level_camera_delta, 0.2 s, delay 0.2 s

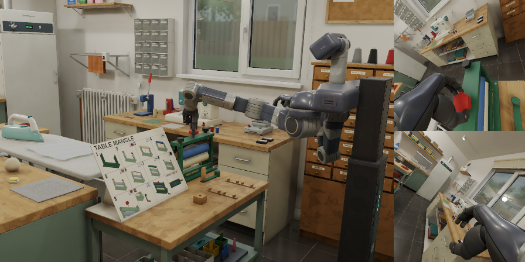R 461 363 2163, -32 81 48, -45 -58 68, 40, tips 15 19 124, 24 74 125, 6 74 125, -10 41 66, -22 39 59. L -5 421 1858, 1 100 -1, 1 -1 -100, 38, tips 15 -19 125, 24 -73 126, 6 -72 125, -10 -42 56, -22 -41 51. Base. Camera 644, 1 22 98, 100 -3 0

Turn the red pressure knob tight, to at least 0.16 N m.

R500500500500500500499t500500500m500500500r500500500l500500499 L500500501501541500485t502478495i499511498m500511497r500499499l500500500 B500500500
